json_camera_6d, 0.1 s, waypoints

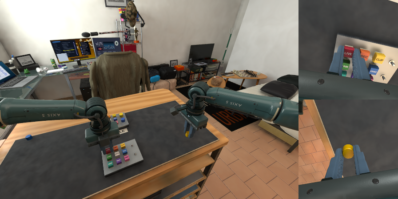R 176 148 545, 0 85 53, -38 -49 78, 21. L -170 206 501, 0 85 53, 91 -22 35, 18. Base. Camera 492, 0 -85 -53
{"right": {"position": [0.176, 0.148, 0.545], "rotation": [-0.923, 0.205, -0.324, -0.384, -0.491, 0.782], "gripper": 0.021}, "left": {"position": [-0.170, 0.206, 0.501], "rotation": [-0.408, -0.488, 0.771, 0.913, -0.215, 0.347], "gripper": 0.018}, "base": [0.000, 0.000, 0.000]}

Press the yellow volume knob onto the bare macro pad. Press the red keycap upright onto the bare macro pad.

{"right": {"position": [0.176, 0.148, 0.545], "rotation": [-0.923, 0.206, -0.324, -0.384, -0.490, 0.782], "gripper": 0.000}, "left": {"position": [-0.170, 0.218, 0.508], "rotation": [-0.396, -0.489, 0.777, 0.918, -0.207, 0.338], "gripper": 0.000}, "base": [0.000, 0.000, 0.000]}
